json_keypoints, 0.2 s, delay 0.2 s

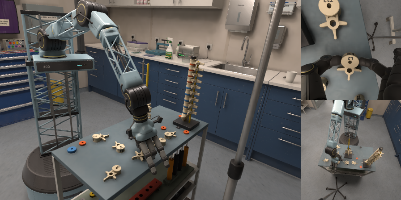R 888 246 12, 4 18 -98, 100 0 4, 42, tips 0 -36 160, 30 117 163, 0 29 159, -30 117 163. Camera 1521 -140 557, -79 49 -36, 50 86 6
{"arm": {"points": [883.7, 225.3, 130.6, 857.0, 246.3, 11.4, 918.8, 246.3, 13.6], "thumb": [0.0, -35.7, 159.6], "index": [30.3, 116.7, 163.3], "middle": [0.0, 29.4, 159.3], "ring": [-30.3, 116.8, 163.2]}}

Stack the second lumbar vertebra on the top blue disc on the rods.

{"arm": {"points": [883.9, 225.7, 152.7, 865.1, 246.7, 33.8, 911.3, 246.7, 35.4], "thumb": [0.0, -29.0, 156.4], "index": [30.3, 103.9, 171.9], "middle": [0.0, 21.7, 157.8], "ring": [-30.3, 103.9, 171.8]}}
